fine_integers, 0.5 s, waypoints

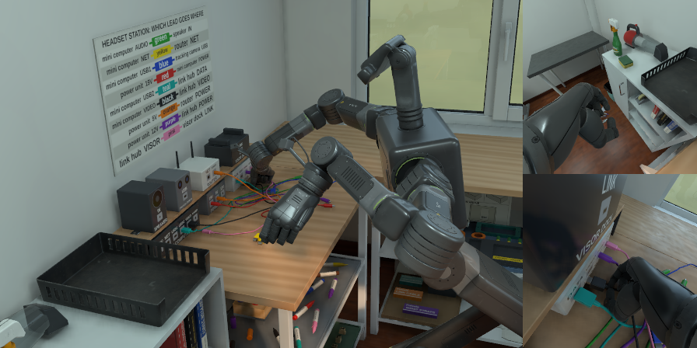R 509 -571 -4, 31 -11 -94, -33 -94 1, 0, tips 16 38 106, 19 53 108, 6 44 67, -10 41 60, -22 40 54. L 399 335 268, 35 -22 -91, -53 -85 0, 7, tips 17 -31 107, 18 -62 108, 6 -43 74, -10 -40 66, -22 -39 60. Base. Camera 330 1513 907, 7 -92 -38, -100 -5 -6
50884,-57110,-389,29947,-5075,5080,0,1611,3818,10589,1881,5349,10830,600,4356,6747,-970,4144,6000,-2177,3998,5443,39901,33500,26843,28493,-8090,6134,652,1732,-3142,10665,1779,-6246,10764,596,-4343,7374,-984,-4019,6607,-2172,-3867,5961,0,0,0

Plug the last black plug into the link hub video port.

51883,-57062,-389,30101,-4487,5474,0,1773,4062,10547,1912,4998,10648,589,4370,6779,-976,4142,6006,-2154,4000,5451,39901,33500,26843,28491,-8085,6114,725,1707,-3149,10659,1738,-6275,10747,572,-4378,7315,-1003,-4025,6651,-2155,-3860,5959,2,-1,1
